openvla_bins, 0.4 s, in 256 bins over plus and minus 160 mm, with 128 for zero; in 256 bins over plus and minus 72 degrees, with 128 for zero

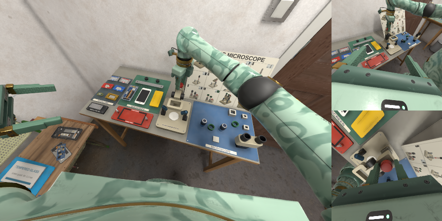R 76 -133 573, -1 57 82, 62 -64 45, 41. L -305 -20 297, 76 -22 61, 53 75 -40, 110. Base. Camera 1330, 0 -57 -82

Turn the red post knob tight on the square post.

128 128 127 128 127 126 46 128 128 128 128 128 128 255 128 128 128
